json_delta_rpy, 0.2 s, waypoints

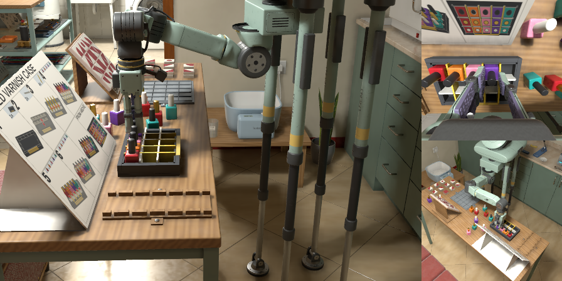R 646 365 78, -1 -2 -100, -19 -98 2, 27. Base. Camera 737 1594 562, -21 -89 -40, -97 23 1

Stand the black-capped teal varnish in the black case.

{"arm": {"position": {"x": -0.7, "y": -0.8, "z": 20.3}, "rotation": {"roll": 0.0, "pitch": 0.0, "yaw": 0.2}}}
